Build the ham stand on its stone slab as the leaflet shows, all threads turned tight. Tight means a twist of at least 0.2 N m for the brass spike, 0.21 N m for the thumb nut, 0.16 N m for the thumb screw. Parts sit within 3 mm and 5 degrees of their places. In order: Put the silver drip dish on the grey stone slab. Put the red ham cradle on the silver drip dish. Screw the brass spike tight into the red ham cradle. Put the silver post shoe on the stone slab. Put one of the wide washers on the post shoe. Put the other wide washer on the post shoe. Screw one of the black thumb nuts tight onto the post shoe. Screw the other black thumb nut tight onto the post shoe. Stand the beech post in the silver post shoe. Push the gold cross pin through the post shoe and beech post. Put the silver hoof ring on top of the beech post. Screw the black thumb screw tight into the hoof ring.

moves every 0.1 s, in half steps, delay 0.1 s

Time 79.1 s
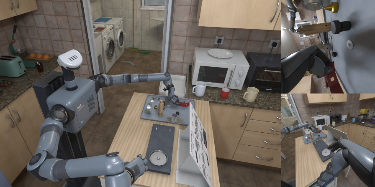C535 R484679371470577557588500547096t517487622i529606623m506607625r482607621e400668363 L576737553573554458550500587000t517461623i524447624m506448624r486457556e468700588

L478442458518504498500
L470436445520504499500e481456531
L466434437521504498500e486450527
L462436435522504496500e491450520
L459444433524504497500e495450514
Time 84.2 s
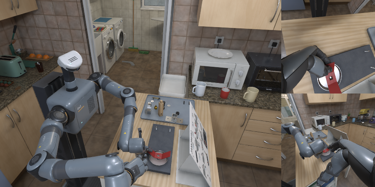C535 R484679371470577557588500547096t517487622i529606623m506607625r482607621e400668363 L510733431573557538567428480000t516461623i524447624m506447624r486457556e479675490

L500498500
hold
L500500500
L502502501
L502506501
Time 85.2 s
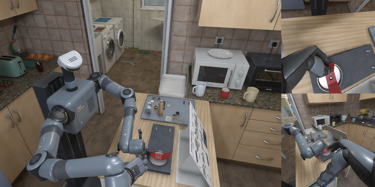C535 R484679371470577557588500547096t517487622i529606623m506607625r482607621e400668363 L511735431573557538566428480000t516461623i524447624m506448624r486457556e478676490

L500506500
L499506502
L499506502
L500506500
L500504500
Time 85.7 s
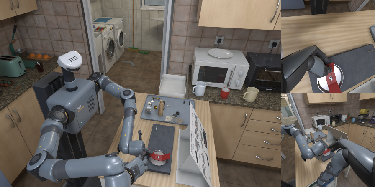C535 R484679371470577557588500547096t517487622i529606623m506607625r482607621e400668363 L511737431573557538566428480000t516461623i524447624m506448624r486457556e478677490

L500504500
hold
L499502502
hold
hold
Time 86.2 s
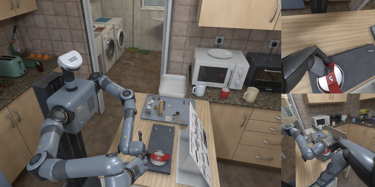C535 R484679371470577557588500547096t517487622i529606623m506607625r482607621e400668363 L511739431573557538566428480000t516461623i524447624m506448624r486457556e478678489

hold
Lt502483494i499509497m500507497
Lt500501500i500501500m500501500
L500498500i500499500m500499500
Lt500501500i500498500m500498500
Lt500501499i500497499m500498499
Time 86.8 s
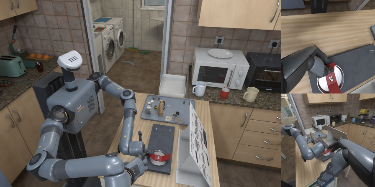C535 R484679371470577557588500547096t517487622i529606623m506607625r482607621e400668363 L511739431573557538566428480001t516464623i524446625m506447625r486457556e478678489

L498498499t500502499m500498499
L496496499t500504500i501494500m500493500r500502504
L492492501r500503506
L487486505r500502507e507482505
L481482506m500499500r500501506e508472510
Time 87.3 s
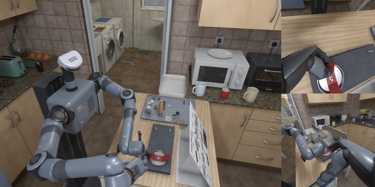C535 R484679371470577557588500547096t517487622i529606623m506607625r482607621e400668363 L510738431573556538566427481012t516467623i525440624m506439624r487459560e478677490

L478478507r500500504e509470508
Re500498500 L474476506r500500503e506472509
L471472507e504464505
L471476507e501462506
L482484505e499472504
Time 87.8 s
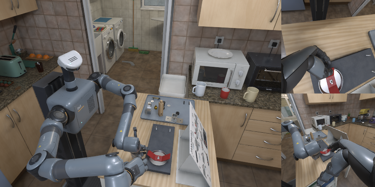C535 R484679371470577557588500547096t517487622i529606623m506607625r482607621e400668363 L504732433573556538566427480014t516468623i525439625m506438624r487460566e480669492

L493494503e500494500
hold
hold
L504458505492490504500t501503500i500496500m500496500
L506418516484480506500t501509500i501490500m500491500
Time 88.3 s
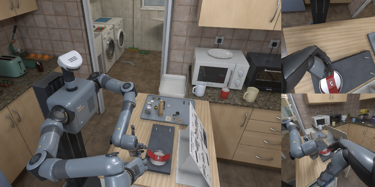C535 R484679371470577557588500547096t517487622i529606623m506607625r482607621e400668363 L501730433573557538566428481014t516468623i525439625m506438624r487460567e480666492

L512416542480474508500t500512500i501488500m500489500e534450567
L518440569479472510500m500492500
L524462588479472510500
L526480599480472511500i500499500
L527492602482474509500
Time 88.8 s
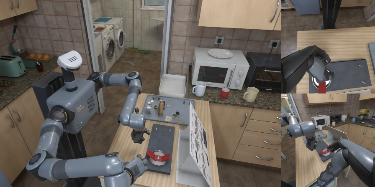C535 R484679371470577557588500547096t517487622i529606623m506607625r482607621e400668363 L505713446560569541572432509037t516480623i526426625m506427624r487460567e489657513

L526496603482474509500e514494627
L526498603483474510500e502496623
L525498605484476509500e492502621
L526500603483476507500e480504620
L526498603482476509500e469500615
